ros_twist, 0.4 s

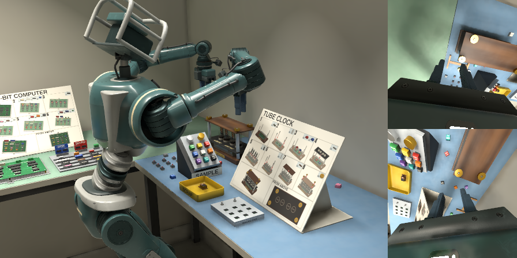R 471 -25 1032, 0 0 -100, 83 56 0, 38. L 486 276 1035, 0 1 -100, 0 -100 -1, 37. Base. Camera -531 -1579 1512, 44 85 -28, 88 -47 -5

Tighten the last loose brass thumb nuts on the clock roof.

right_twist: {linear: {x: -0.006, y: -0.030, z: 0.032}, angular: {x: 0.00, y: 0.00, z: 0.00}}
right_gripper: {position: 0.038}
left_twist: {linear: {x: -0.037, y: 0.032, z: 0.028}, angular: {x: 0.00, y: 0.00, z: 0.00}}
left_gripper: {position: 0.037}
cmd_vel: {linear: {x: 0.000, y: 0.000}, angular: {z: 0.000}}
